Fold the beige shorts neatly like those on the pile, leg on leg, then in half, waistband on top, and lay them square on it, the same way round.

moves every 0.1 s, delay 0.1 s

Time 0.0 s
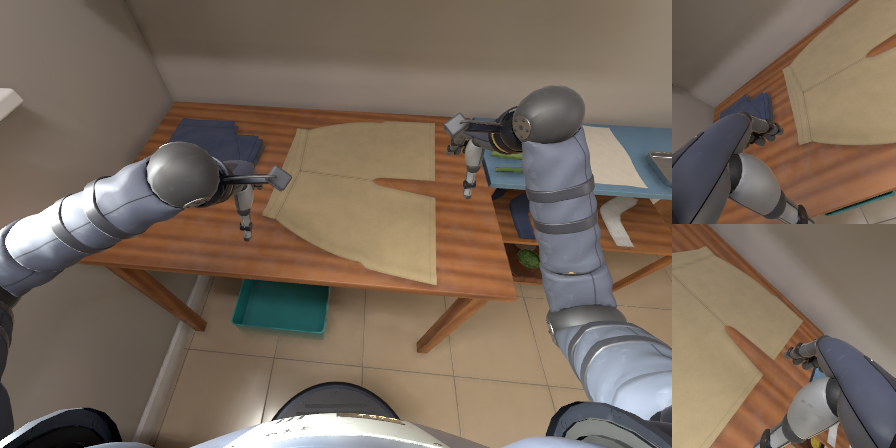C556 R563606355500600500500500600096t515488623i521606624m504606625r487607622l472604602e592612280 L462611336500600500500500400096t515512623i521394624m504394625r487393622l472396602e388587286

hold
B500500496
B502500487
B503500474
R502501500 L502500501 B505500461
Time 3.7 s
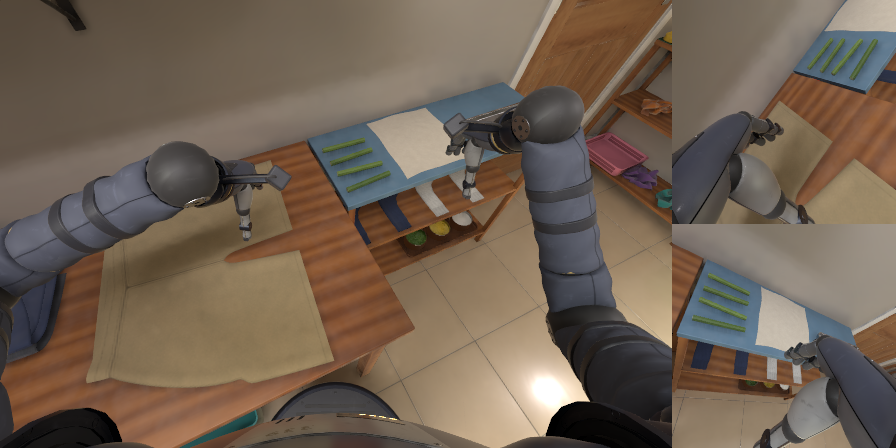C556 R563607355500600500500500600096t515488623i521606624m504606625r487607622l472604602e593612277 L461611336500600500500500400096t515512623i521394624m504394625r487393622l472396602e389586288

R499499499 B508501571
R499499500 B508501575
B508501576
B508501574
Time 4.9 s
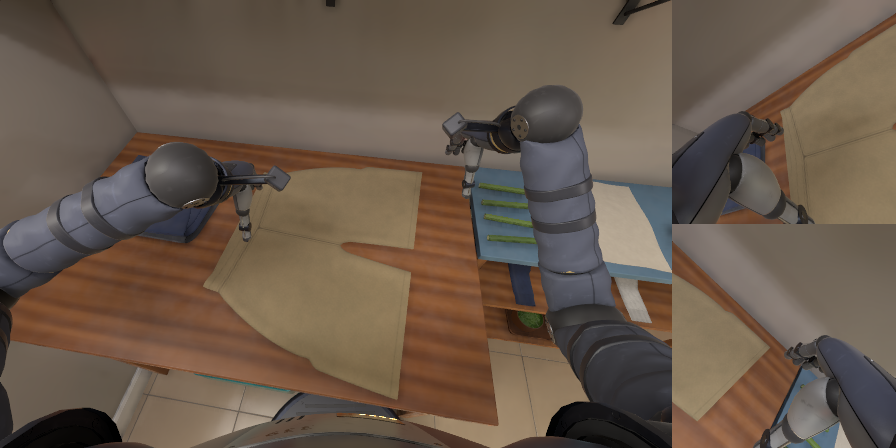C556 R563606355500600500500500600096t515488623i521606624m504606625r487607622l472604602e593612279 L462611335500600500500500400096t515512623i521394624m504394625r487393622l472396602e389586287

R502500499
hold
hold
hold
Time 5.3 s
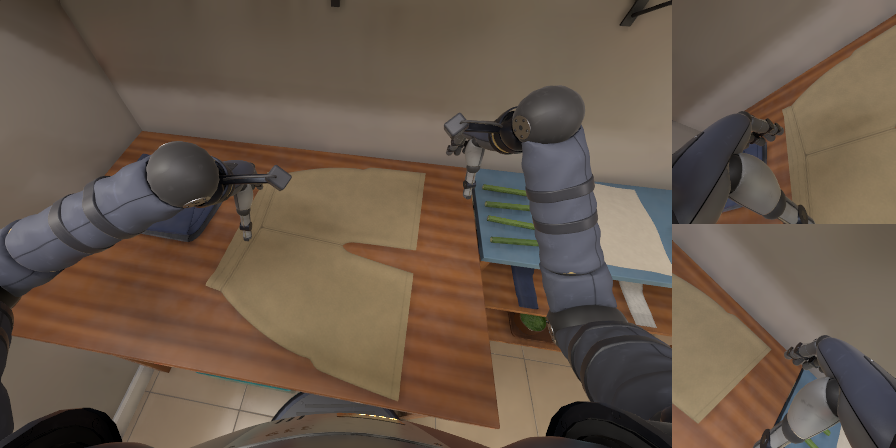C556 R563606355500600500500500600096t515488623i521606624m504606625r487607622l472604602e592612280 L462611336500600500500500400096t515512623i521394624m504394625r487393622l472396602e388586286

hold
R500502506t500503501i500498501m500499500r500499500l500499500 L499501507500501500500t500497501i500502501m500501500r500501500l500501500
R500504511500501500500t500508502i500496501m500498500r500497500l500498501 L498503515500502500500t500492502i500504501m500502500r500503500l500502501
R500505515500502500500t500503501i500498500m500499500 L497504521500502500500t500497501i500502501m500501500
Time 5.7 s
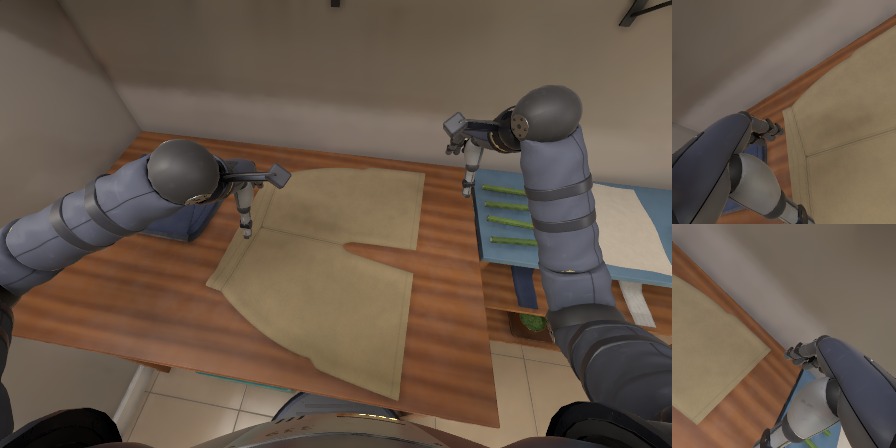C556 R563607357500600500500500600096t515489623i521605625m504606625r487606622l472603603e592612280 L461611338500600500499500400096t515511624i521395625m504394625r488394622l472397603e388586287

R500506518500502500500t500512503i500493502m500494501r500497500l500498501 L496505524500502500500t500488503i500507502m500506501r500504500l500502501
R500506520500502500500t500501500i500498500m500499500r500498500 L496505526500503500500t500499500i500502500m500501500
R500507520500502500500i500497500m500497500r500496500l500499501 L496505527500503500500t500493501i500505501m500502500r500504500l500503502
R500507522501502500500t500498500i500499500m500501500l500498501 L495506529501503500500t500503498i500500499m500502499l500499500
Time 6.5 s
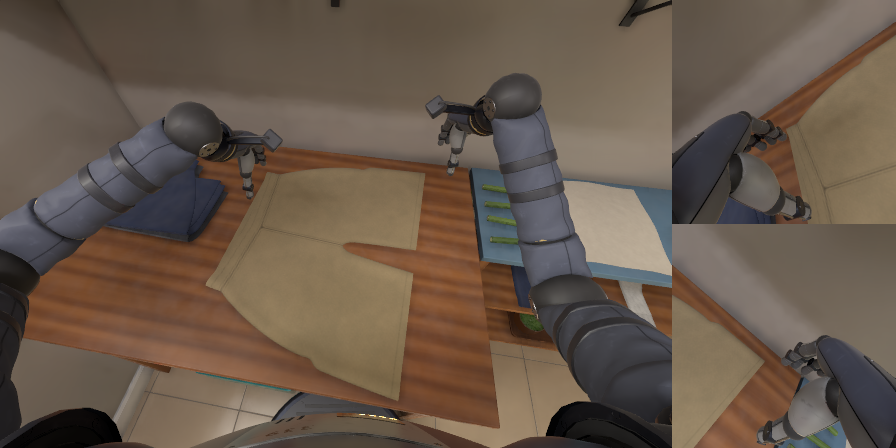C556 R563613375500600499506501600082t515500626i521595626m504599626r488597622l472599605e587608288 L458616363499600499489499401074t515494627i521407627m504402625r488402622l472401605e392586291

R500508525501503500500t500500499i500497500m500496500r500495500l501496502 L494506534501504499500t500507498i500498499m500505500r500505500l500504502e508496510
R499509525500502500500t500503500m500496500l500495502 L495506534501504500500t500499500i500501500m500501500l500504502e510495512
R499509525500502500500t500505500i500496500m500496500r500495500l500494503 L495506533501503500500t500486501i500507501m500503500r500504500l501504502
R500508525501503500500m500495500r500497500l500498501 L495507533500503500500t500496500i500503500m500504500
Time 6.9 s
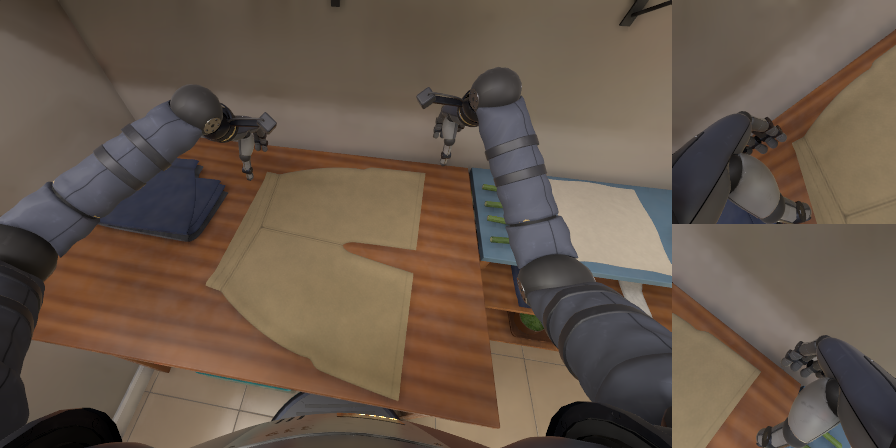C556 R563618388500600499510501599077t515501625i521592626m504594626r488592622l472593608e581604295 L455619380500600500482500402074t515496625i521408626m504406625r488408622l472406608e398584297

R501507524501503499500t500504500m500495500r500496500l500496501 L495506532501504500500t500499499i500502499m500505500r500504500l500504501
R500507522501502500500t500504500i500497500m500495500l500497501 L496505530501504500500t500502499i500500499m500505500
R500507520501502500500t500505500i500498500m500499500r500497500l500496501 L495505528501503500500t500499500i500503500m500505500r500504500l500503501
R500507519500502500500t501517499i500491500m500496499r500498500 L496504526501502500500t500498500i500502500m500501500
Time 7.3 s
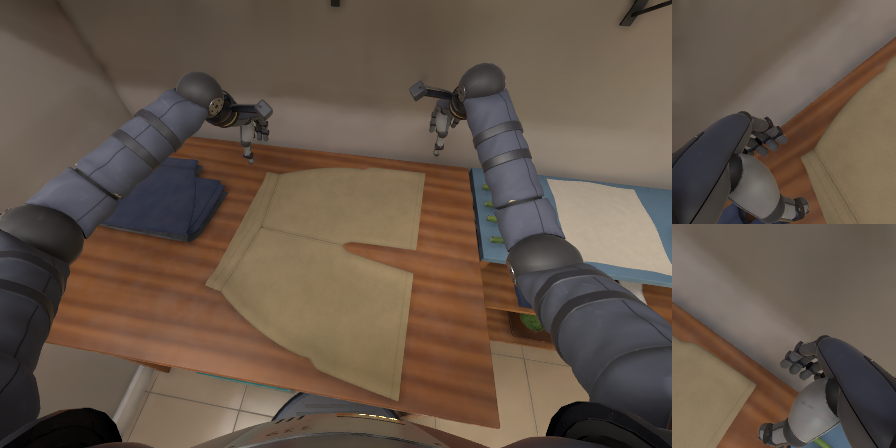C556 R563621397500600500514500599068t515505625i521588626m504589626r488588622l472590609e578601299 L454621392500600500477500403068t515494624i521410625m504412625r488412621l472410609e403583301

R499506518500502500500t500501500i500501500m500499500r500497500l500497500 L496505523500502500500t500489500i500506500m500502500r500503500l500503500
R500504516t500509500i500495500m500495500l500498500 L497504521500502500500t500499500i500500499l500502500
R500504512501501500500t499495500i500501500m500497500 L497503517501502500500t500488499i500506500m500505499
R500502506i500499500 L499501509t500503500i500501500m500502500
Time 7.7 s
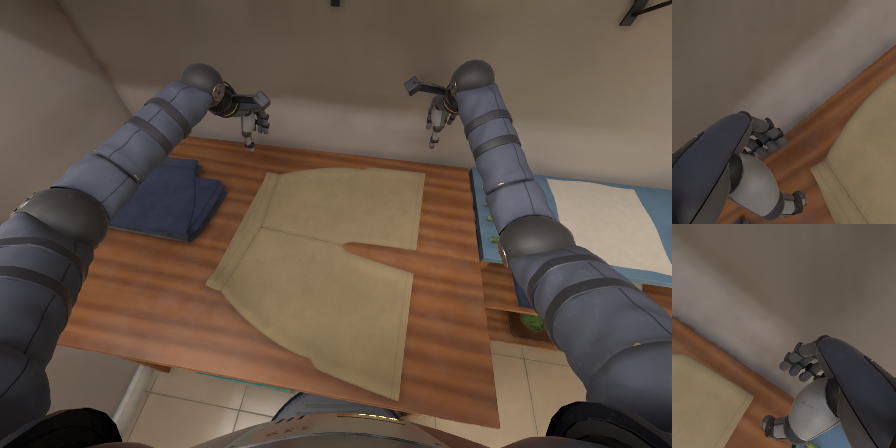C556 R563624405500600500516500599055t515514625i521584626m504585625r488585622l472587609e574595305 L452624403500600500474500404058t515487625i521414625m504415625r488415622l472413609e412581307

R500500502 L500500502
hold
Lt500503500
hold
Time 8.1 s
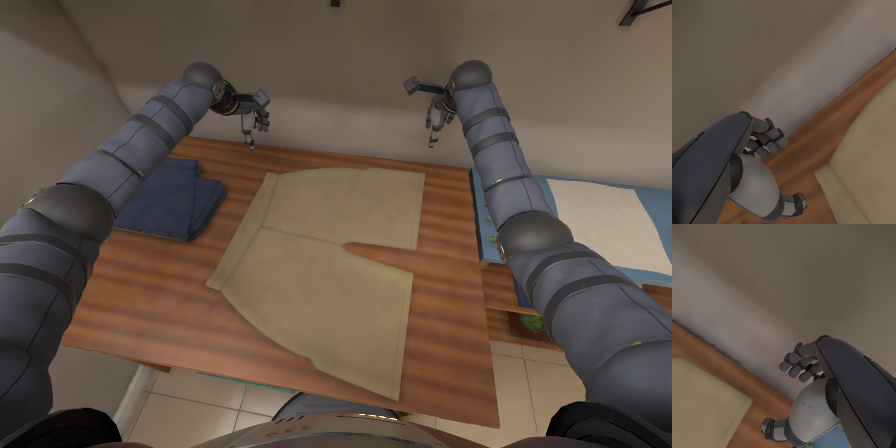C556 R563624406500600500516500599059t515510624i521584626m504584625r488585622l472587609e573594305 L452624404500600500473500404059t515490625i521416625m504416625r488415622l472413609e413580308

R500504500e500503500 L500504500e499502500
R500510500e500510500 L500510499e499508500
R500517499e500517500 L500517499e500516500
R500522500e500520499 L500523500e501520500
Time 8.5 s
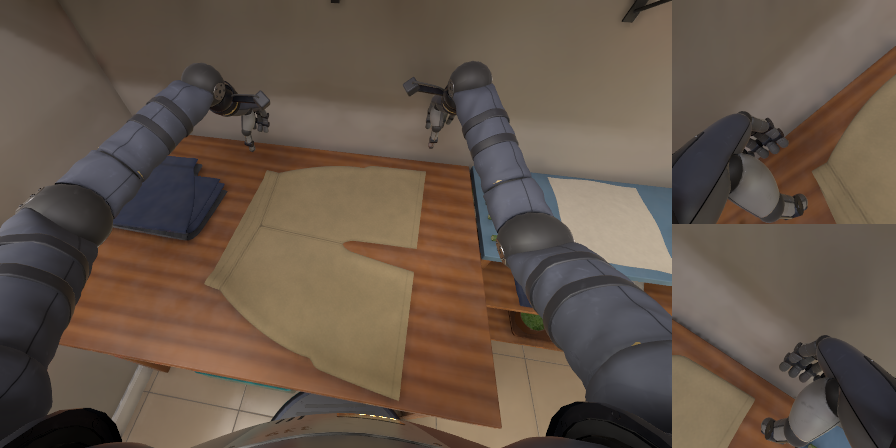C556 R563624406500600500516500599059t515510624i521584626m504584625r488585622l472587609e573594305 L452624404500600500474500404059t515490625i521416625m504416625r488415622l472413609e412579308

R500524500e500520500 L500524501e501521500
R500521500e500520500 L500521500e501520500
R500519500e500519500 L500519499e500519500
R500517500e500518501 L500517499e500518500
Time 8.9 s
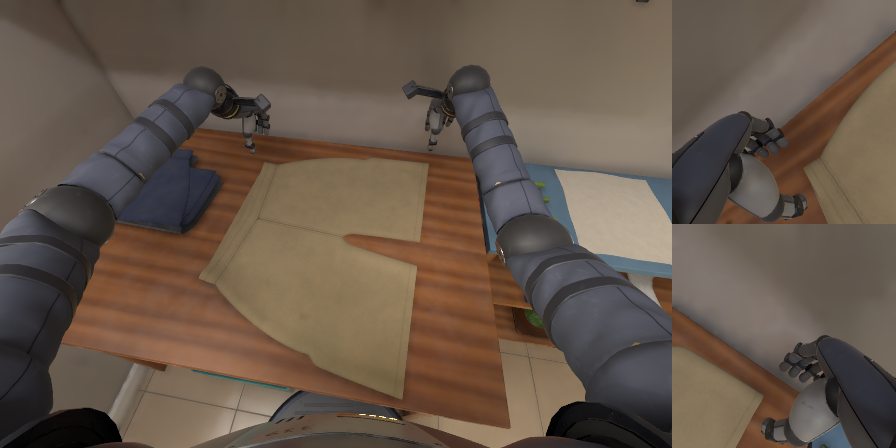C556 R563626406500600500516500599059t515510624i521584626m504584625r488585622l472587609e573595305 L452626404500600500473500404059t515490625i521416625m504416625r488415622l472413609e413581307

R500517500e500518500 L500517500e500518501
R500518500e500519500 L500518500e501518501
R500519500e500519500 L500519500e501519500
R500518499e500519500 L500518500e500518500
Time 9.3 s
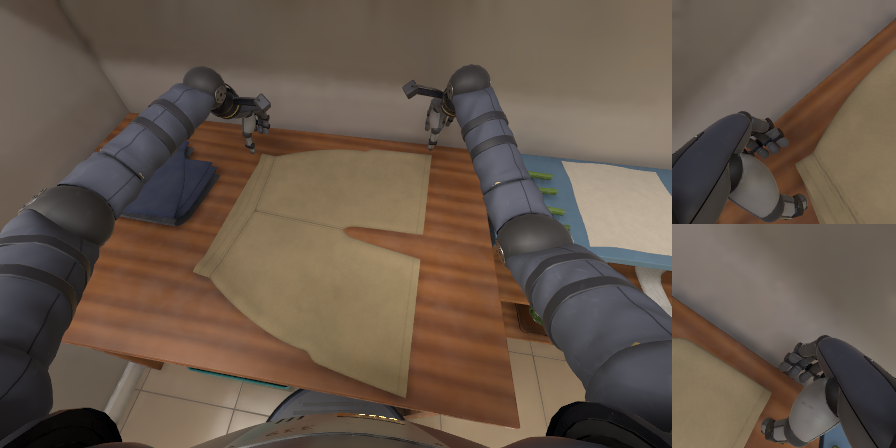C556 R563626406500600500516500599059t515510624i521584626m504584625r488585622l472587609e573594305 L452626404500600500474500404059t515490625i521416625m504416625r488415622l472413609e413580307

R500517499e500519500 L500517500e500518501
R500518500e500519501 L500518500e500519500
R500518500e500519501 L500518500e500519500
R500514500e501517501 L500514500e499517501
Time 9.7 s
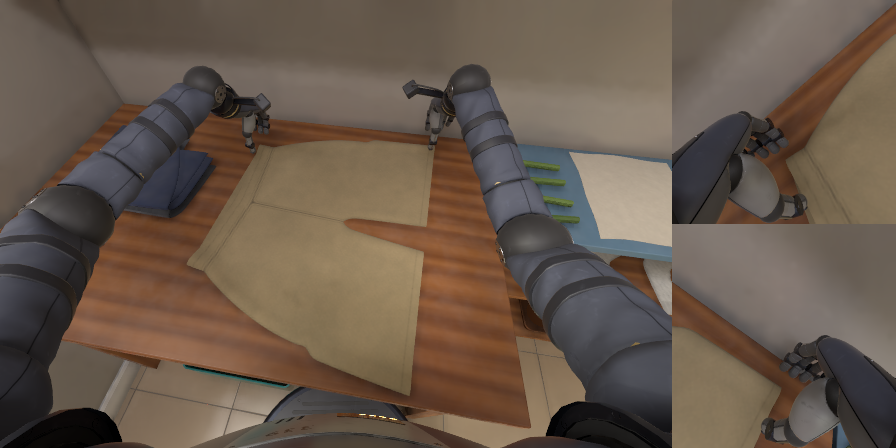C556 R563625406500600500516500599059t515510624i521584626m504584625r488585622l472587609e573595305 L452625404500600500474500404059t515490625i521416625m504416625r488415622l472413609e413581307

R500506500e501510501 L500506500e499510501
hold
L500499499
hold
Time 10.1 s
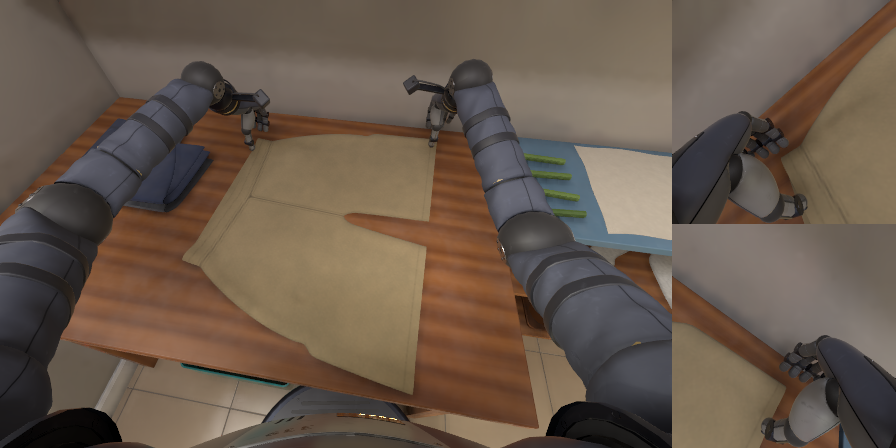C556 R563623406500600500516500599059t515510624i521584626m504584625r488585622l472587609e573594305 L452624404500600500474500404059t515490625i521416625m504416625r488415622l472413609e412580308

hold
R500505500 L500504500
R500508500 L501507500
R500510500 L502510499
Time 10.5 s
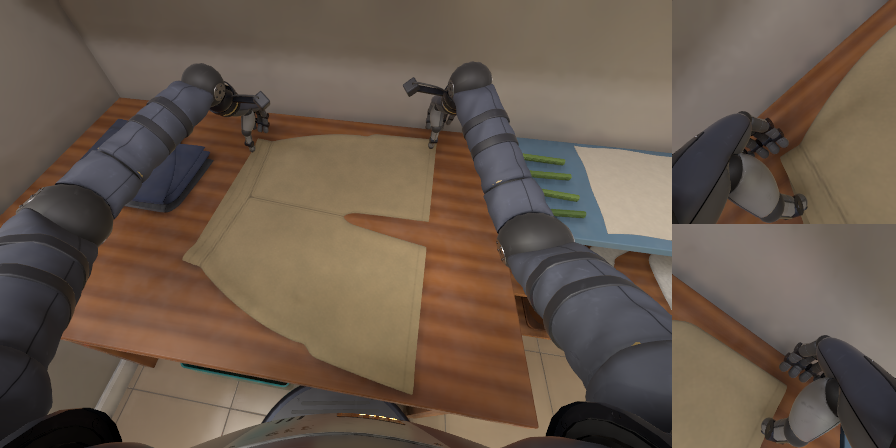C556 R563625406500600500516500599059t515510624i521584626m504584625r488585622l472587609e573595305 L452625404500600500474500404059t515490625i521416625m504416625r488415622l472413609e413581307

R501511500 L502511499
R501512499 L502511500
R500511500 L502511500
R500510500 L502510499499501501500
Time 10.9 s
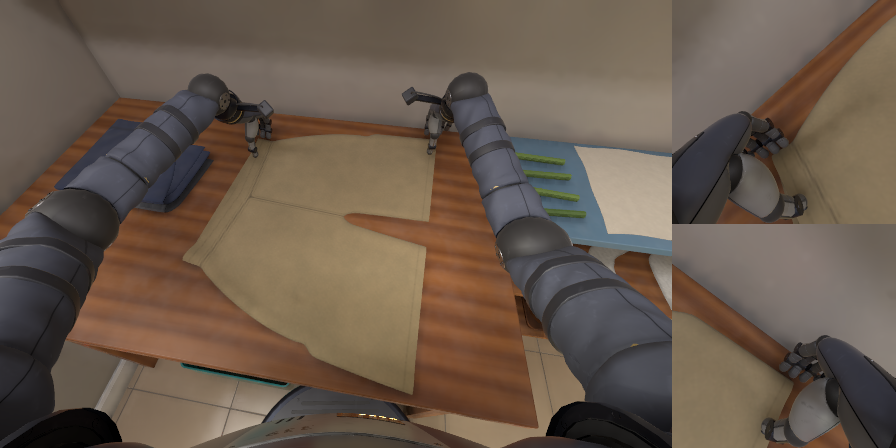C556 R564630406500600500516500599059t515510624i521584626m504584625r488585622l472587609e573596304 L453630404500600500474500404059t515490625i521416625m504416625r488415622l472413609e414583307

R500508500 L502508499
L501504500500500500500
R500501499
R500500499
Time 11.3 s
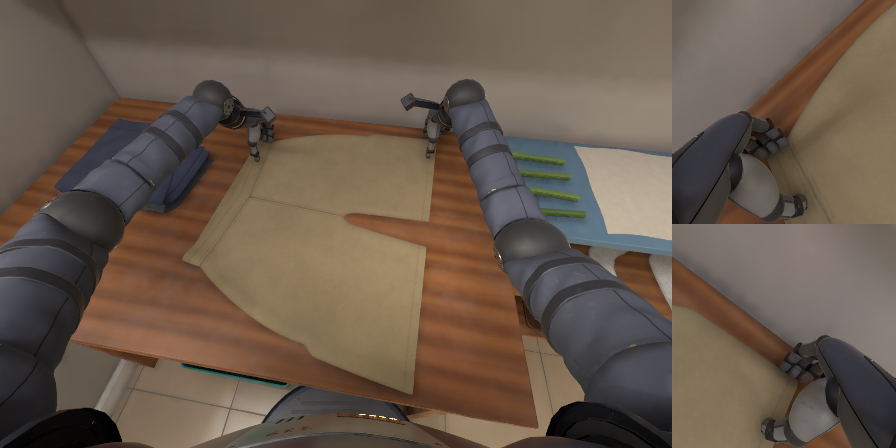C556 R564632406500600500516500599059t515510624i521584626m504584625r488585622l472587609e573597304 L453632403500600500473499404059t515490625i521416625m504416625r488415622l472413609e415583307

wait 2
R500501500 L500501500
R500503500 L500502500
R500504500
R500503500 L500501500
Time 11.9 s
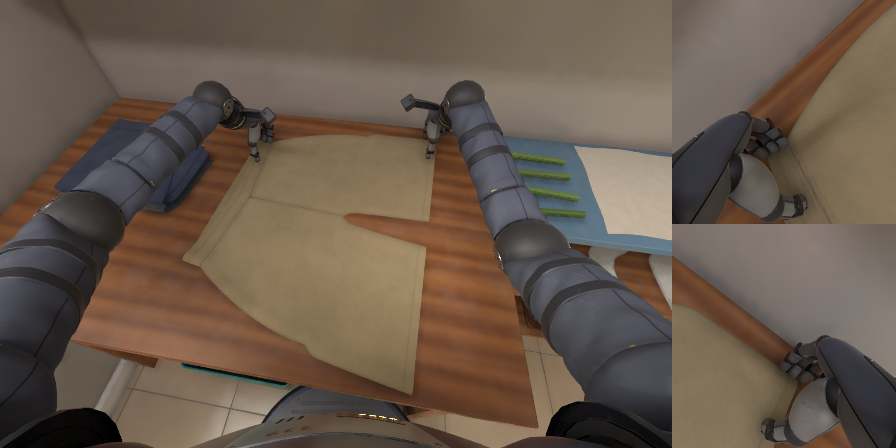C556 R564633406500600500516500599059t515510624i521584626m504584625r488585622l472587609e573597303 L453633404500600500473500404059t515490625i521416625m504416625r488415622l472413609e415584307

R500503500 L500502500
R500504500
Rt501499500 L500502500
L500503500
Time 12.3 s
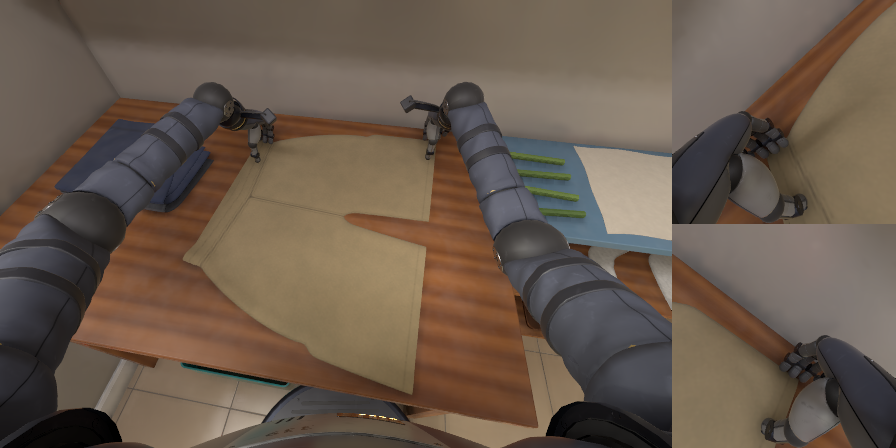C556 R564634406500600500516500599059t515510624i521584626m504584625r488585622l472587609e573597304 L453633404500600500473500404059t515490625i521416625m504416625r488415622l472413609e415584307

hold
L500503500t500501500
R500505500m500501501 Lm500499500
L500504500
hold
Lm499499500
hold
Rm499502500
Lm500499501
Lt500502499
Rt501502500i500497499m500498500r500497500l500498500 L500504500t500499500i500502501m500502501r500503500l500503500
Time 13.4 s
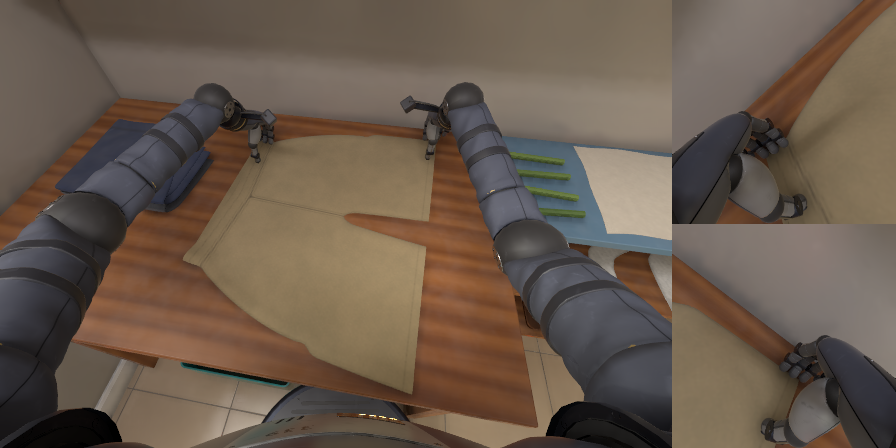C556 R564634406500600500516500599060t515510624i521584626m504584625r488585622l472587609e573597304 L454634404500600500473500404060t515490624i521416625m504416625r488415622l472413609e415584308

Rt501508500i500497500r500494500l500495500 Lt501492500i500505500m500502500r500506500l500506500
R500506500t501518498i500492499m500495499l500495500 L500505500t501483499i500509500m500505500r500506500l500506500
Rt502524497i500490499m500493499r500496500l500496500 Lt502478497i500511499m500506499
Rt502523496i500489499m500492499r500496500l500496500 Lt501478496i500512498m500507499r500504500l500504500
Rt501514498m500493500r500494500l500494500 Lt501488498i500509499m500507500r500507500l500506500
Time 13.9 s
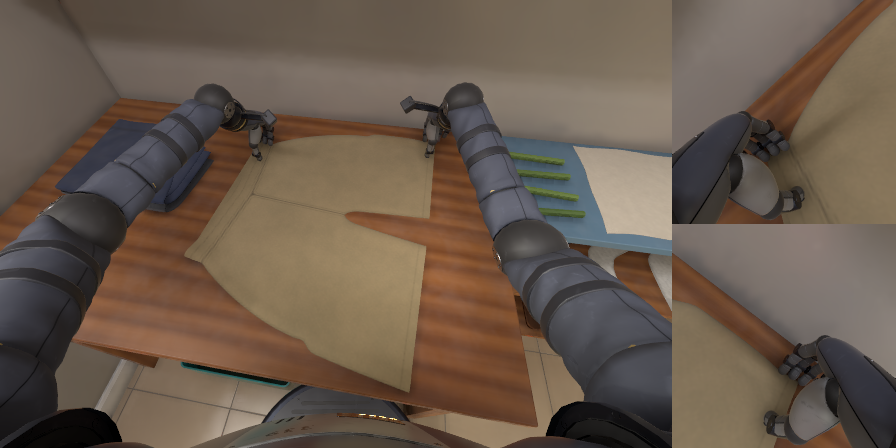C555 R564634406500600500516500599036t516525623i521575625m504578624r488579622l472581609e573597304 L454634404500600500473500404037t516475623i521424625m504421625r488421622l472420609e415584308

Rt500505500r500494500l500494500 Lt500497500m500505500r500507500l500507500
Rt499496501i500499500r500497500l500497500 Lt499504501i500502500r500504500l500503500
Rt499489502i500503501m500502501r500501500l500502500 Lt499511503i500497501m500498501r500498500l500498500
Rt498484503i500505501m500504501r500504500l500504500 Lt499515502i500494501m500497501r500495500l500495500
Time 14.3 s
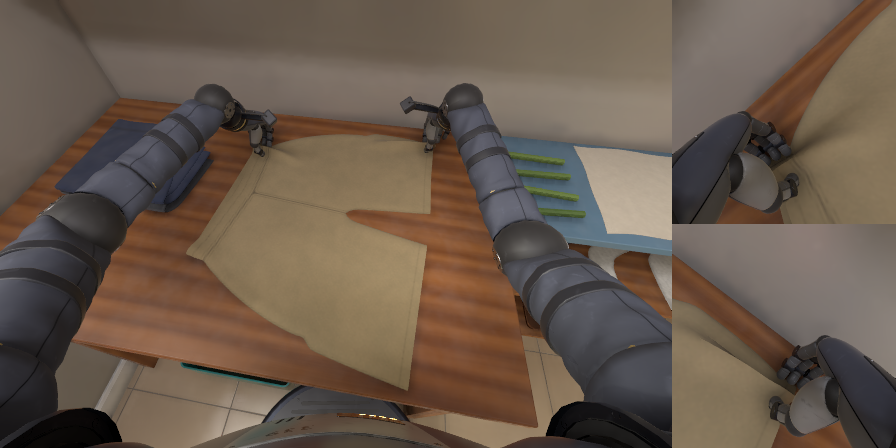C556 R564634406500600501516499599024t517533622i521571624m504573624r488573622l472575609e572597304 L454634404500600500473500404025t516468622i521430625m504427624r488428622l472426609e415584307

Rt498485502i500506501l500504500 Lt499514502i500494501m500496501l500495500
Rt499486502m500504501 Lt500512501i501494501
Rt499487501 Lt500509501i501495500m500497501
R500507499t499489501 Lt500507500
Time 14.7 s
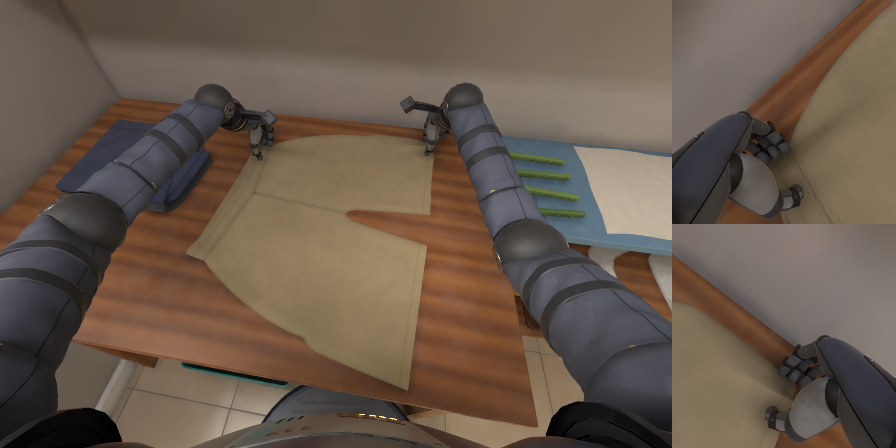C556 R564634407500600501516499599040t515522624i521577625m504577625r488577622l472579609e573597304 L454634404500600500473500404041t515481624i521425625m504424625r488423622l472421609e415584307

R500507499t499497501i500497500m500498500r500498500l500498500 L499506500t500502500i500499500r500503500l500503500
Rt500507500r500495500l500494500 Lt500493499i500505500m500501500r500506500l500507500
Rt501516498i500492499m500496499 L499505500t501484498i499509499m500503499
Rt502524495i500489498m500494499r500496500 Lt502475495i499514498m500506499
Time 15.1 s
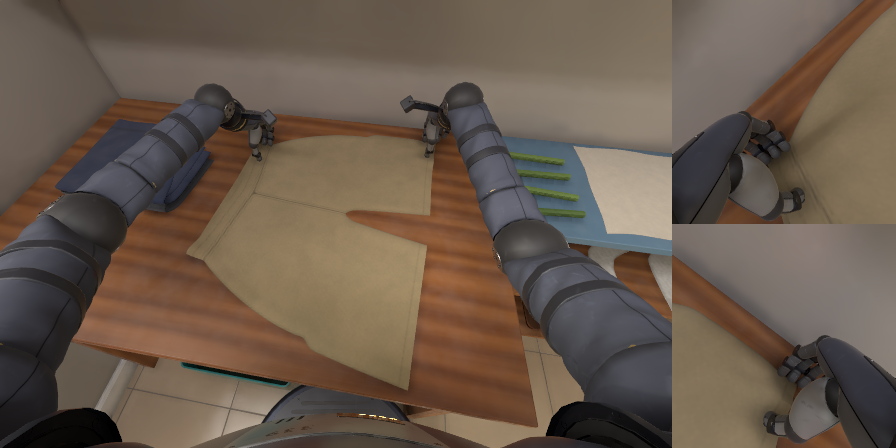C555 R564634407500600500516500599042t515518625i521575626m504576625r488574622l472576609e572597304 L454634404500600500473500404042t515481624i521425625m504424625r488427622l472425609e415584308

R501506501t502525493i500489497m500493498r500497500l500497500 Lt502473492i499515496m500508498r500502500l500502500
Rt501516496i500492498m500494499r500496500l500496500 Lt502481494i500513497m500507499r500503500l500503500
Rt500503500i500496500r500495500l500495500 L499505500t500495499i500506499r500505500l500505500
Rt499495503i500499501m500499501r500495500l500496500 Lt499505503i500502501m500501501r500505500l500505500
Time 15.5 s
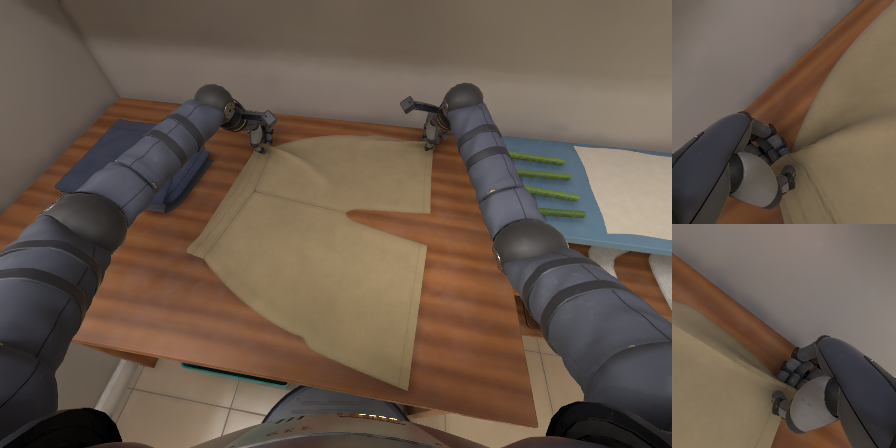C556 R564634406500600500516500599010t517541620i521565623m504568623r488569622l472571609e572597304 L454634404500600500473500404006t517456618i521437623m504433623r488431622l472429609e415584307

R500505499t499493503i500500501m500499501r500496500l501496500 Lt499507503i500500501r500505500l500505500
Rt499493502r500497500l501497500 L499505500t499508503m500500501r500504500
Rt499494502r500497500l500497500 Lt499507503i500499501l500503500
Rt499493502 Lt499506502i500498501m500500501
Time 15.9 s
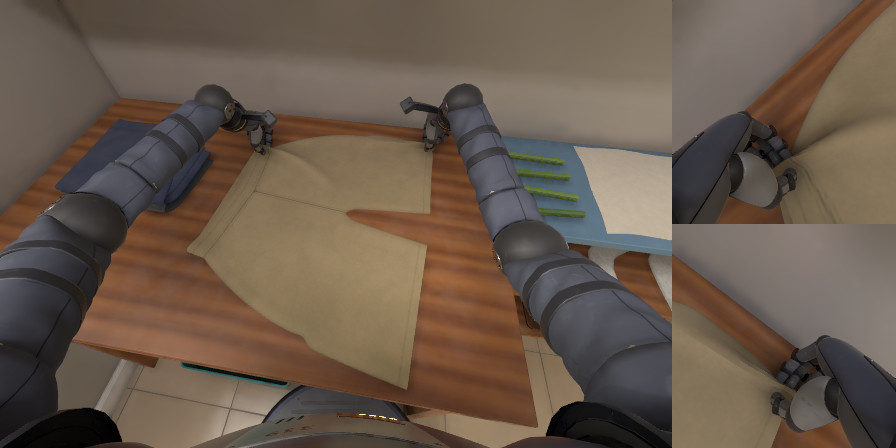C556 R563634407500600501516499599014t517537622i521565624m504567624r488564622l473566609e572597304 L454634404500600500473500404013t516463622i521437624m504433624r488436622l472435609e415584307

Ri500501501m500500501 L499506500t499505501
Rt499493502i500502501r500501500l500501500 Lt499506501i500497501m500499501r500499500l500498500
R501507500t499490502i500503501m500501501r500505500l500504500 L499506500t499508502i500495501m500498501r500496500l500495500
Rt499489502i500504500m500502500r500507500l500507500 Lt499509502i500494501m500497501r500494500l501493500
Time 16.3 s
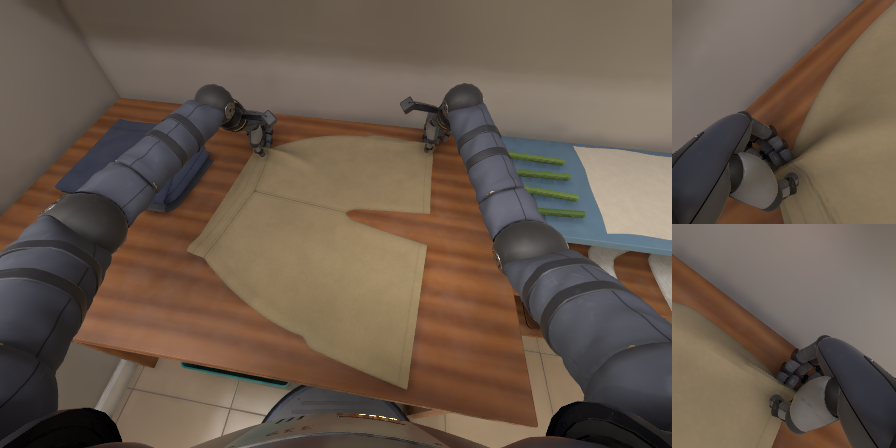C555 R564634407500600501516499599016t516535622i521565625m504567625r488563622l472565609e572597304 L454634404500600500473500404017t515467623i521437624m504433624r488437622l472435609e416584308

R500507499t498489502i500504500 L499505500t500509502i501494501r500494500l501494500
Rt498488502i500504500m500503500 Lt500509501i501495501m500497501
Rt499493502m500502501r500498500l500498500 Lt500503501i500498501m500498501r500502500l500502500
Rt500500501i500498500m500499500r500494500l500494500 Lt500501500i500499500
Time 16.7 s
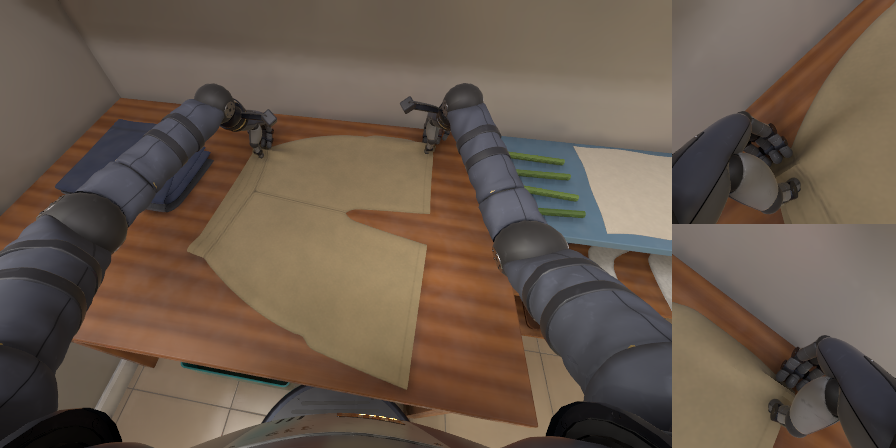C555 R564634407500600501516499599024t515530623i521569625m504569625r488570622l472572609e572597304 L454634404500600500473500404026t515473624i521432625m504431625r488430622l473428609e416584308

R501507500t500509498i500494499m500497499 Lt500494499i500502499m500501500r500505500l500505500
Rt501516496i500490498m500495499 L499505500t501488497i500505498m500503499
Rt502520493i500489497m500494498 Lt502482495i500509498m500504499
R500505500t502520492i500489497m500494499r500499500l501499500 Lt503475490i499514496m500507498
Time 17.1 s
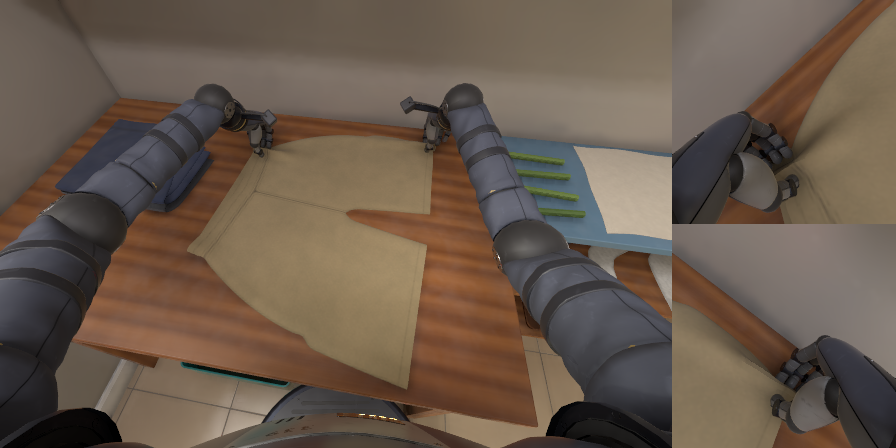C556 R564634406500600501516500599011t516539622i521563624m504566624r488564622l472566609e572597304 L454634404500600500473500404017t515466622i521434624m504433624r488435622l473433609e415584307

Rt502520491i499487496m500493498r500498500l501498500 Lt503475488i499515495m500507498r500501500l500501500
Rt502517492i499487496m501494499r500497500l500497500 L499504500t502479490i499514495m500507498r500502500l500502500
R501506500t502516492i499485495m501494498r500497500l500497500
R501506500t502518490i500484494m501493498r500497500l500497500 Lt503480490i499516495m500507498r500503500l500503500
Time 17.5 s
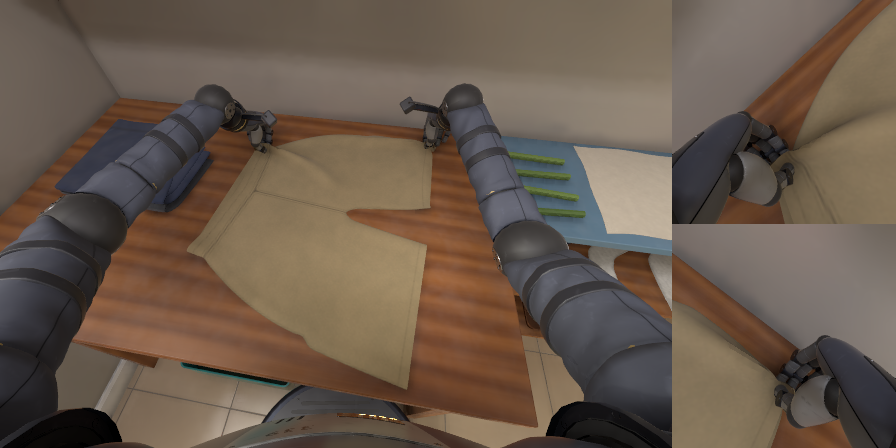C555 R564634407500600501516499599000t517548619i520561624m504561623r488561622l472563609e573597304 L454634404500600500473500404002t517454619i521438624m504437623r488437622l473435609e416584307

Rt502519490i500483494m500493498r500497500l500497500 L499505501t503480489m500507498r500503500l500503500
Lt503479489i500518494m501508498l500503500
Rm500492498 Lr500502500
Rt502520489i499482493m500492497r500498500l500499500
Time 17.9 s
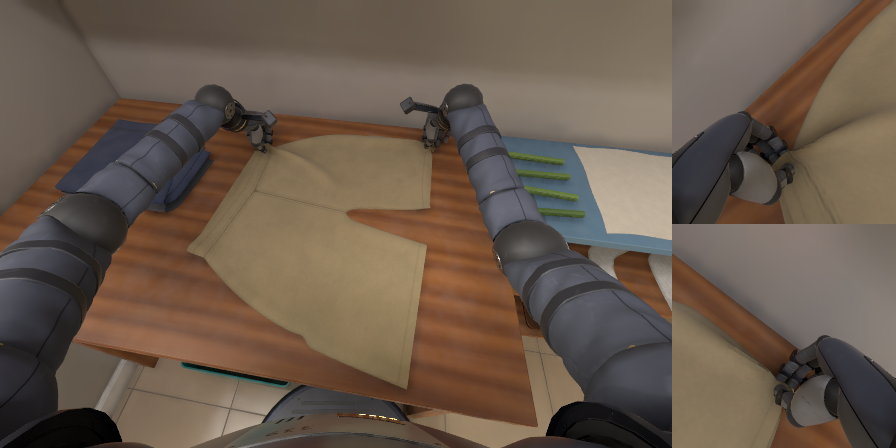C555 R564634407500600501516499599000t518548619i521561624m504560624r488558622l472560609e572597304 L454634404500600500473500404001t517455620i521438624m504438624r488440622l473438609e416584308

Rl500499500 L499506500t502477488i499518493m500508497r500502500l500501500
Rt502521489i498481493m500492497
Rl500499500 Ll500501500
Li499519493m500509497l500501500
Rt502522488i500480493m501491497r500499500l500498500 L499505501r500501500
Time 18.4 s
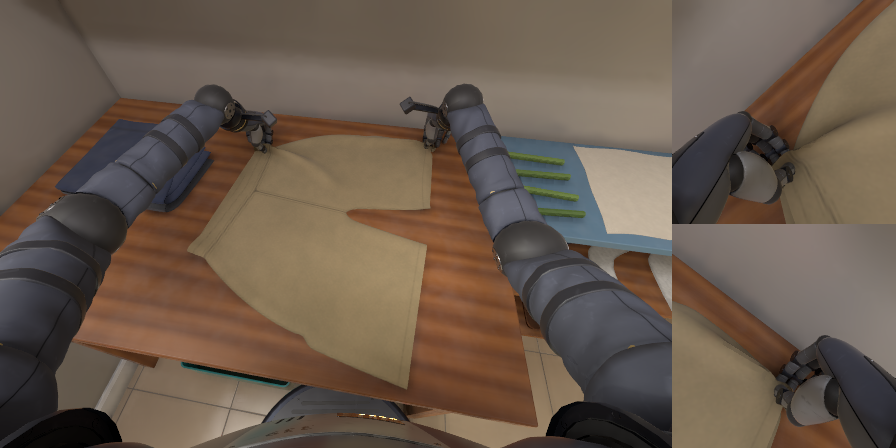C555 R563634407500600501516499599000t517548620i520561625m503559624r488557622l472559609e573598304 L454634404500600501473501404001t517454620i521438625m504438624r488442622l472440609e416584308

Rt503522488 Ll500501500
Ri500479492 Lt502476487
Rt502523487m501491496r500498500l500499500 Li498519493m500509497r500501500l500501500
hold
R500506499m500491496 Li498520493
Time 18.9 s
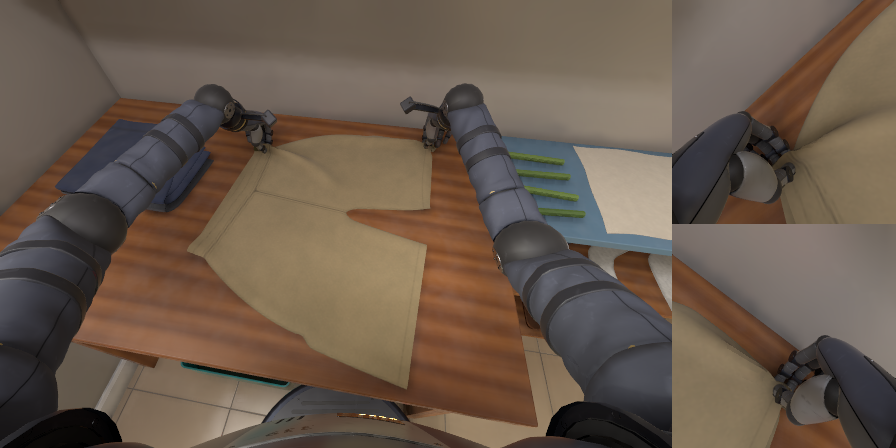C555 R564634407500600501516499599000t518548620i523561625m504559625r488554622l472557609e573597304 L454634404500600500473500404001t517455621i521438625m504439624r488443622l472441609e415584308

R499500496499501499500 L499503500500500500500r500501500l500501500
R498494494 L498501499t503475486m501509496
R497486492500501500500t501523487l501499500 L497498498501500500500i500521492r500502500
R497480490501501500500i497478491m501493497 L497494497l500501500
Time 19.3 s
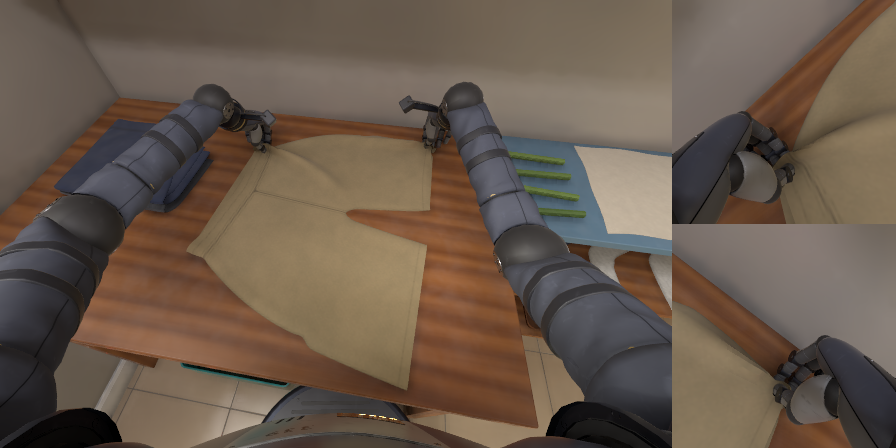C556 R563631403500600501518499598000t519549620i523561626m504555624r488554622l472556609e573599302 L454633403500600501472501404001t516455621i520438625m504440624r488443622l472442609e414585306

R497478487502501499500t501523487 L497492497501500500500
R496477486502501499500 L498491497502500500500t503474486m500509497
R496477486501502500500r500499500 L498490496502500499500
R495476485501502500500 L498490495502500499500
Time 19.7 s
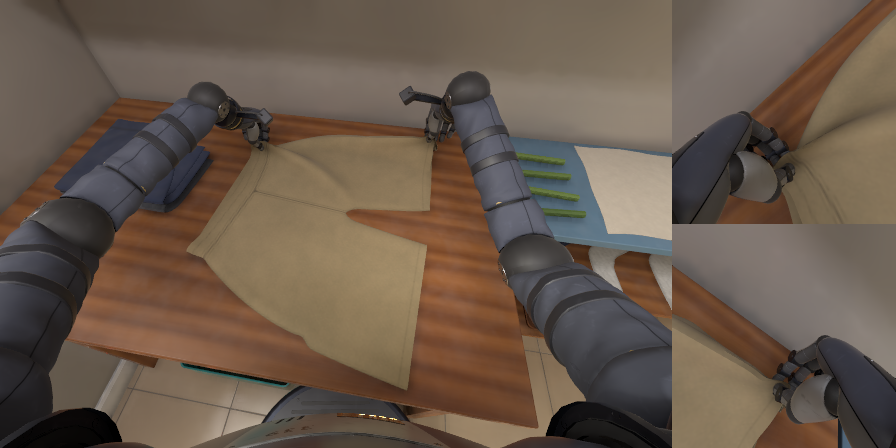C556 R561622399501600504519496598000t519549620i524562626m504555624r488554622l473556609e575601300 L453630402501600504472504404000t517455621i520438626m504440625r488445622l472443609e411584305

R494476483502501500500i496477491l500499500 L497490495t503474485i500522491m501510496r500501500l500501500
R494476481502501500500 L498490495502501499500
R495476480502502499500 L498490495503501499500
R494476480t502523487m501493497 L498491494t502473485
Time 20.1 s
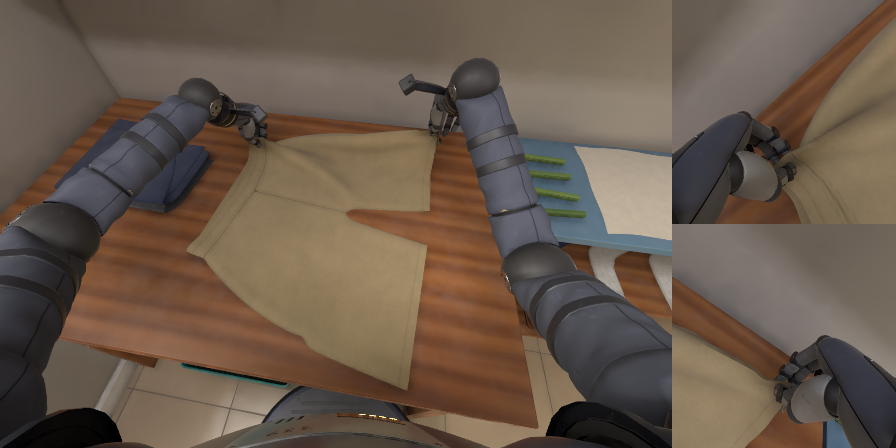C556 R559611391502600507522493597000t517549620i520562626m504555624r488553622l473555609e577603298 L452626400502600507472507404000t519455621i523439626m504441625r488445622l472444609e407584303

R493477479501501499500 L497490494502500500500
R493477479502502500500t502523486i500476490 L497491494502500499500
R492479478502502500500r500499500 L497492494502501499500
R492480478501501499500 L496492494502501499500i496522491r500501500
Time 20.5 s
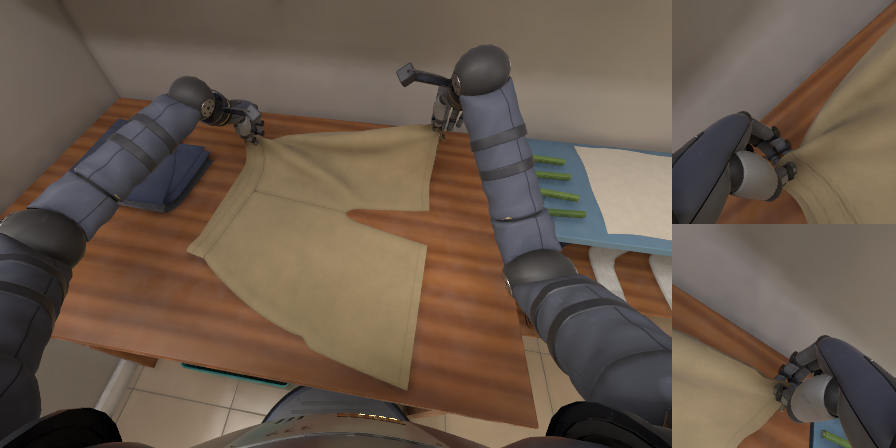C556 R556601382503599510524490596000t519550620i523562626m505555624r488553622l473555609e577604296 L451622397503599510472510405000t519454621i524439626m504441625r488446622l472444609e403584301

R492481478501501499500t501523486 L497492493502500499500
R493482478502501500500 L497493493502500500500
R493485478502501500500 L497493494502501500500i499523491
R494486479501502499500l500499500 L497494494l500501500
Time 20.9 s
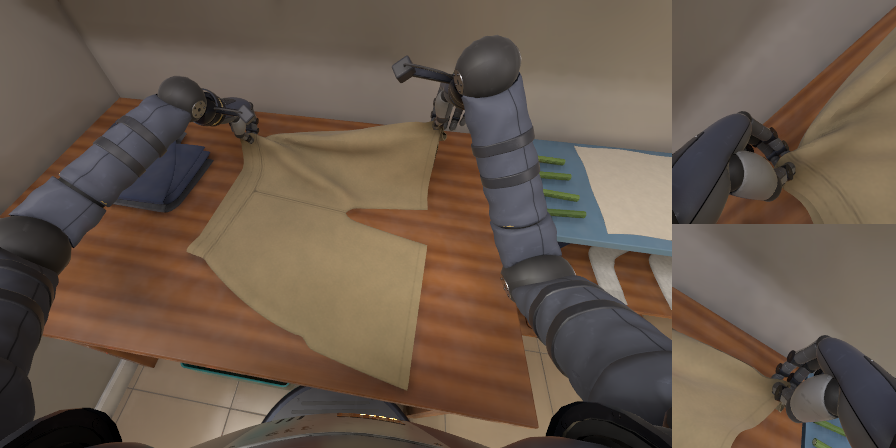C556 R552593372504599513526486596000t520550620i525561626m505554624r488552622l473555609e577605296 L449618395504599513471514405000t517454621i520438626m504441625r488446622l472444609e399585298

R494487481 L497495494501500499500
R493488483501501500500 L497495495502500499500
R494490484e503498502 L497496495m500510496
R496492487501501500500e512493503 L498497496501500500500
